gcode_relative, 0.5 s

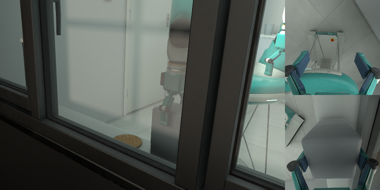R 531 -453 126, 0 0 -100, 70 -72 0, 88. L 433 -72 234, 0 0 -100, 0 -100 0, 96. Camera 1176 -646 393, -95 14 -29, 14 99 5

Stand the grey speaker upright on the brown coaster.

T1 G91 G1 X-0.6 Y-0.4 Z15.9 A0.0 B0.0 C0.0 S75.0
